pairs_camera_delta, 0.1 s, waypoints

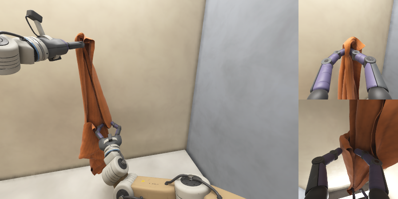R -210 128 566, -41 -48 78, -91 14 -39, 30, tips 0 -23 146, 0 24 147. L -269 -214 433, 23 -50 83, 97 7 -23, 0, tips 0 7 147, 0 -10 148. Base. Head -14 18. Camera 1636, 0 -95 -32

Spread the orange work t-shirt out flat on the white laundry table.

R: position x=-1 y=+0 z=-1 rotation rx=-0.4 ry=-0.1 rz=+0.0 grip=-9 thumb thumb_x=+0 thumb_y=+5 thumb_z=+0 index index_x=+0 index_y=-5 index_z=+0 | L: position x=+0 y=+0 z=+0 rotation rx=-0.4 ry=-0.2 rz=+0.5 thumb thumb_x=+0 thumb_y=-36 thumb_z=-26 index index_x=+0 index_y=+50 index_z=-42 | base forward=+0 left=+0 turn_left=+0.0 | head pan=-0.1 tilt=+1.0
